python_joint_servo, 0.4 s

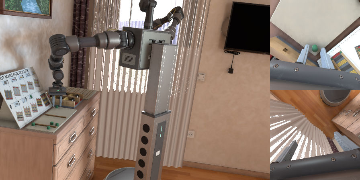R joints -12 132 2 133 -52 21 146, 345 -451 347, 0 0 -100, 0 100 0, 110. L joints 71 71 -109 103 -55 -14 93, 365 502 32, 0 0 -100, 44 90 0, 34. Torso joints 892. Base. Camera -1060 1475 601, 60 -76 -24, -76 -64 11
right.servo_j([-0.209, 2.304, 0.031, 2.322, -0.900, 0.361, 2.542])
right.gripper.move(0.110)
left.servo_j([1.246, 1.244, -1.905, 1.801, -0.963, -0.239, 1.617])
left.gripper.move(0.034)
torso.move(0.892)
base.move(0.000, 0.000, 0.000)

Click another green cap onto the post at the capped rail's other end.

right.servo_j([-0.210, 2.304, 0.032, 2.322, -0.899, 0.361, 2.543])
left.servo_j([1.222, 1.234, -1.908, 1.780, -0.934, -0.243, 1.605])
